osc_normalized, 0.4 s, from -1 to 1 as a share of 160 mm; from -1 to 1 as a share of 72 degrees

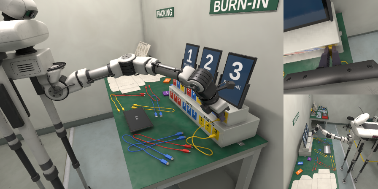R 893 -352 138, 52 0 -86, 1 -100 0, 9. Base. Camera 456 -784 546, 22 87 -45, 95 -29 -10

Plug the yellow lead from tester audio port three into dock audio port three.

[-0.160, 0.002, -0.003, -0.002, 0.006, -0.003, 1.00, 0.005, -0.001, 0.000]
